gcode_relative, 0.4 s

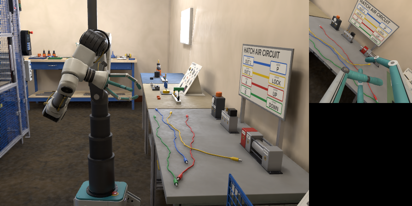R 259 -377 289, 88 32 -36, 38 -92 9, 52, tips 0 53 154, 19 11 199, -19 11 199. Base. Camera 401 -1664 545, -5 97 -23, 100 5 1

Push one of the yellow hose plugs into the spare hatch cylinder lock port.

G91 G1 X0.5 Y-5.1 Z-1.9 A0.2 B0.0 C0.0 S51.7
M100 (base) -1.1 1.0 0.0
